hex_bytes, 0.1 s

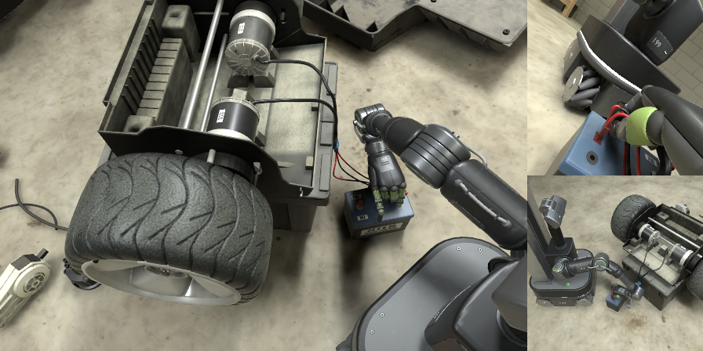R 240 987 446, 17 92 -35, 12 -37 -92, 0, tips 17 54 110, 19 67 113, 6 50 62, -12 48 56, -37 112 79. Camera 1119, -9 88 47, 99 10 0

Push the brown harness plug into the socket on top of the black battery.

8077F2805800800800FFF800800800800800800800800800800800800800800800
